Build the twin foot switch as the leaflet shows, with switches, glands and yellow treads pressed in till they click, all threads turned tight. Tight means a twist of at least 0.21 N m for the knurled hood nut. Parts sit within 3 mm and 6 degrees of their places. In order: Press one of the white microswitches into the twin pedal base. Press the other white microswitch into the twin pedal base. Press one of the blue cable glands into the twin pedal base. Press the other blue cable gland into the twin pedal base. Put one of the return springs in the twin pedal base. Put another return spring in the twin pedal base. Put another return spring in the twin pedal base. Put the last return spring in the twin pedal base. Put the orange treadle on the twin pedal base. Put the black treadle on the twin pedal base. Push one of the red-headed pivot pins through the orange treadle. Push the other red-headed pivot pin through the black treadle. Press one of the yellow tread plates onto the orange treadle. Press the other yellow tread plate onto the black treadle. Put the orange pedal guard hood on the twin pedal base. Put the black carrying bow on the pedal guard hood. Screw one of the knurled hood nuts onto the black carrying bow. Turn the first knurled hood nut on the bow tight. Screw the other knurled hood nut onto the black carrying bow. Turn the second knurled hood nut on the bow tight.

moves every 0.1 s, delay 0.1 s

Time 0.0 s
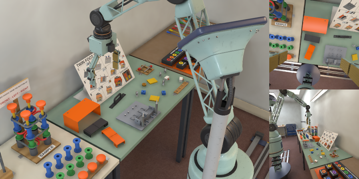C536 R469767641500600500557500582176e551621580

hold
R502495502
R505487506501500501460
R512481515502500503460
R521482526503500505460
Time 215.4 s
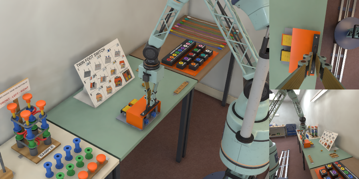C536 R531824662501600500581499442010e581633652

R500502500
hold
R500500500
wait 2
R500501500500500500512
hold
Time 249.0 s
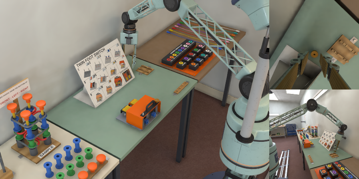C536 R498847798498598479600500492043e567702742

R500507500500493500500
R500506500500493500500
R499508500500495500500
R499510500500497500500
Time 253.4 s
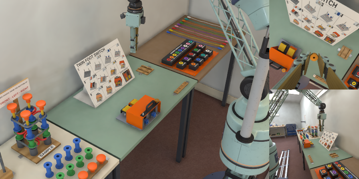C536 R507779738498600496521504598028e592635685

R505496470502481500500
R505496469502481500500
R505497470501481500500
R504498470501481500500
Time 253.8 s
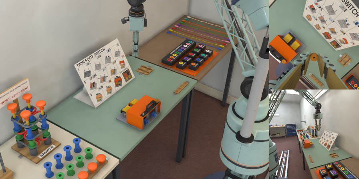C536 R509778723498600500489499599028e597629673

R504499470501481500500
R504499469502482500500
R505501470502482500500
R505501470502481499500
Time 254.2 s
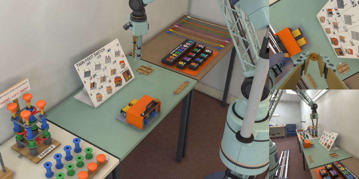C536 R511778712497600503465496594028e599626667

R504501470502481499500
R504502470502481499500
R505503470502481499500
R505504470501482499500
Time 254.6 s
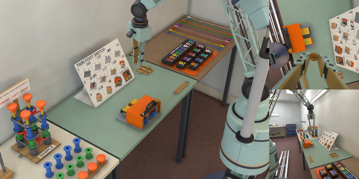C536 R513779699497600507440492580028e602623659

R505505470501482498500
R504505469502481498500
R504506469502481498500
R505507470502481498500
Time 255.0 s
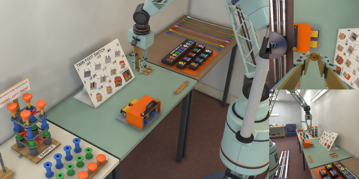C536 R515781684497599511418491557028e605621650

R505509471501481498500
R505510470501482498500
R504511470502482498500
R505513469502481497500
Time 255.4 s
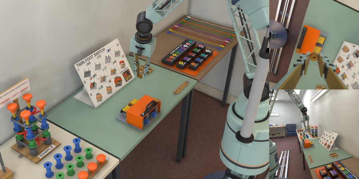C536 R517786672496599514406492532028e605621644

R504515469502481497500
R505518470502482497500
R504521470502482497500
R505525470501481497500
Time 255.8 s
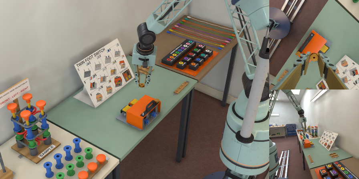C536 R519792660496598518400495508028e602621639

R504533471501482497500
R504539474501484497500
R503543481501489498500
R503542489500493499500
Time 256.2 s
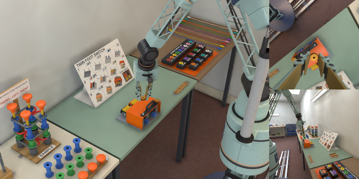C536 R521809648496598521402500481028e588628631

R501536495
R501529499
R500519500
R500513501
